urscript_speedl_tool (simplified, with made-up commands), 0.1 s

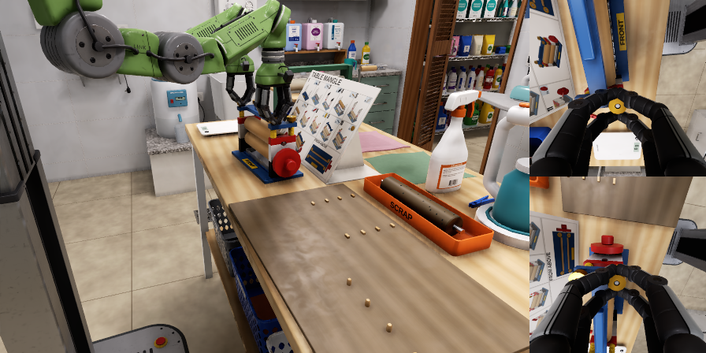R 20 253 968, 0 100 0, -87 0 -49, 0, tips 18 -6 146, 18 4 146, -18 5 146, -18 -7 146. L -83 253 1197, 0 100 0, -96 0 -29, 0, tips 19 3 145, 18 -4 146, -18 -3 145, -18 3 146. Base. Camera 443, -1 40 91, 100 1 0

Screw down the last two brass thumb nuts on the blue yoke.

right: speedl(in_tool([-0.004, 0.002, 0.001, -0.02, 0.00, 2.13]), a=5)
right: rq_move(255)
right: set_thumb([0.000, 0.000, 0.000])
right: set_index([0.000, 0.000, 0.000])
right: set_middle([0.000, 0.000, 0.000])
right: set_ring([0.000, 0.000, 0.000])
left: speedl(in_tool([0.000, 0.000, 0.005, -0.01, 0.01, 2.08]), a=5)
left: rq_move(254)
left: set_thumb([0.000, 0.000, 0.000])
left: set_index([0.000, 0.000, 0.000])
left: set_middle([0.000, 0.000, 0.000])
left: set_ring([0.000, 0.000, 0.000])
set_base([0.000, 0.000, 0.00])
